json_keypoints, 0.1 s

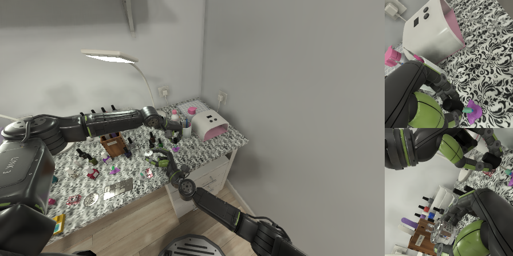R 425 240 849, 7 99 15, 99 -5 -13, 30, tips 16 22 124, 24 67 125, 7 67 125, -10 43 56, -22 42 51. L 551 155 824, 1 6 -100, -74 68 4, 15, tips 16 -29 124, 24 -58 126, 7 -60 125, -10 -43 56, -22 -42 51. Base. Head 7 42. Camera 105 12 1330, 73 9 -68, 12 -99 0
{"right": {"points": [416.2, 121.3, 830.5, 400.3, 241.0, 851.8, 449.7, 238.3, 845.4], "thumb": [15.9, 21.8, 124.4], "index": [24.3, 66.6, 124.9], "middle": [7.2, 66.7, 125.3], "ring": [-9.9, 43.3, 55.7], "little": [-21.7, 41.6, 51.0]}, "left": {"points": [550.2, 147.4, 943.7, 538.3, 166.3, 824.5, 563.7, 142.9, 823.3], "thumb": [15.8, -29.1, 123.9], "index": [24.2, -57.5, 125.7], "middle": [6.7, -59.7, 125.3], "ring": [-10.0, -42.7, 56.1], "little": [-22.0, -41.8, 51.1]}, "base": [0.0, 0.0, 0.000], "head": [0.120, 0.739]}

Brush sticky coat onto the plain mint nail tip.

{"right": {"points": [416.4, 121.2, 830.6, 407.8, 240.5, 850.9, 442.6, 238.6, 846.4], "thumb": [19.6, 59.8, 110.4], "index": [21.1, 48.5, 119.0], "middle": [5.6, 47.0, 116.4], "ring": [-10.0, 42.8, 55.8], "little": [-21.0, 40.7, 51.9]}, "left": {"points": [553.1, 148.5, 943.3, 546.5, 162.6, 823.9, 561.4, 148.9, 823.2], "thumb": [17.4, -45.0, 118.9], "index": [22.6, -52.4, 123.2], "middle": [5.9, -47.0, 118.5], "ring": [-10.0, -42.2, 55.9], "little": [-21.2, -41.0, 51.1]}, "head": [0.118, 0.738]}
